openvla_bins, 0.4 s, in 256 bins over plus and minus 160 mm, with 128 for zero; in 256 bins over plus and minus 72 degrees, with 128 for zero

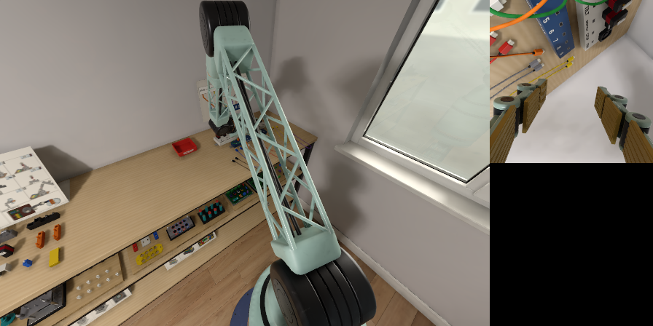R 73 -252 1174, 61 -17 77, -27 -96 1, 74. Base. Camera 751, 0 -73 -68

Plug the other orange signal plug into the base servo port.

152 145 137 99 128 59 108 128 128 128
